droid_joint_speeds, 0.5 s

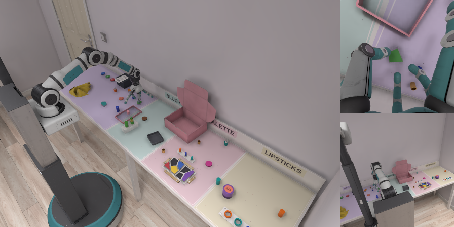R joints -5 66 69 0 45 -61, 712 59 51, 0 0 -100, 41 91 0, 54, tips 0 -35 147, 111 -37 130, 20 28 146, -20 29 146, -113 -37 129. Torso joints 806. Base. Camera -171 -1274 1213, 52 56 -65, 72 -70 -2

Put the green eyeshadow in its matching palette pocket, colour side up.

[0.00, 0.05, -0.02, -0.01, -0.03, -0.10, 0.66, 0.000, 0.000, 0.000, 0.000, 0.000, 0.000, 0.000, 0.000, 0.000, 0.000, 0.000, 0.000, 0.000, 0.000, 0.000, 0.000, 0.000, 0.000, 0.000]
